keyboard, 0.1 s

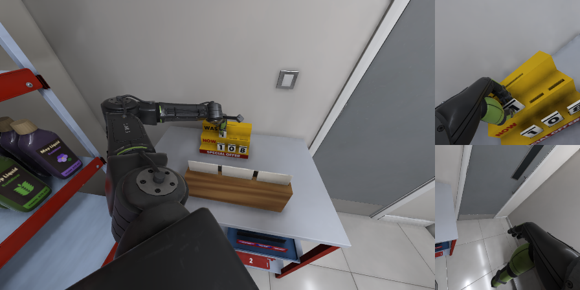R 447 78 -66, 0 100 0, 84 0 55, 96, tips 15 -12 123, 21 106 124, 4 106 125, -13 107 122, -28 104 102. L 24 450 626, 1 99 16, -21 16 -96, 10, tips 15 -34 125, 24 -59 126, 6 -59 125, -10 -40 63, -21 -39 57. Base. Head 57 41. Camera 579, 0 66 75, 100 0 0

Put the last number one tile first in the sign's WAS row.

L> r4
